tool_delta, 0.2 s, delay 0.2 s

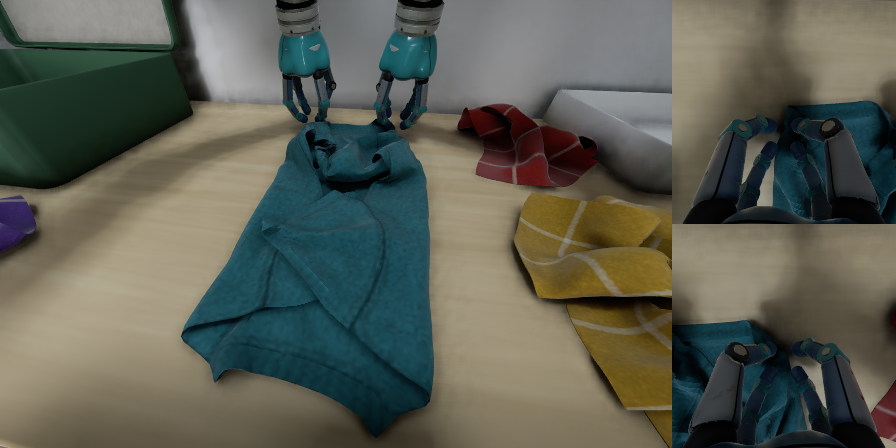R 108 146 450, 0 98 21, 58 17 -80, 28, tips 0 -20 123, 21 0 123, 0 21 123, -21 0 123. L -45 148 480, 7 98 20, 80 -17 57, 26, tips 0 20 123, 19 0 123, 0 -19 123, -19 0 123. Base. Head 5 42. Camera 982, 0 67 74, 100 0 0

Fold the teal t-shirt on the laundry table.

R507500462499499500508t500496500i504500500m500504500r496500500 L507501462501499500510t500504500i506500500m500494500r495500500 B500500500 E500499
